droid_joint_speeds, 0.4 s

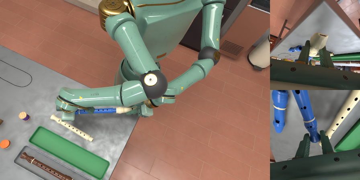R joints 101 -3 111 122 75 67 158, 241 -539 62, -21 -17 -96, 91 -40 -13, 25. L joints 69 -19 -80 64 99 -72 -19, 348 -292 60, -26 -59 -77, 92 -40 0, 23. Torso joints 281. Camera 585 -464 852, -35 28 -89, 46 88 9

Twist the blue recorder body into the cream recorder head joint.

[0.00, -0.02, 0.00, 0.01, 0.00, 0.00, 0.01, 1.00, 0.00, 0.00, 0.00, 0.00, 0.00, 0.00, 0.00, 1.00, 0.000]
